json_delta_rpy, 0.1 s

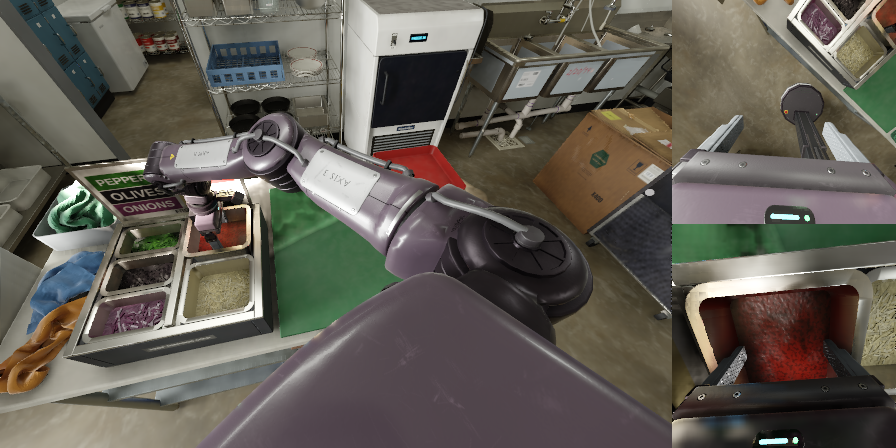R 645 -145 130, 1 0 -100, -82 57 0, 106. L 366 252 535, 0 0 -100, 0 -100 0, 110. Base. Head -47 52. Camera 111 -55 730, 42 -45 -79, -73 -68 0

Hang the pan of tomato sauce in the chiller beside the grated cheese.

{"right": {"grip": 1.00}}
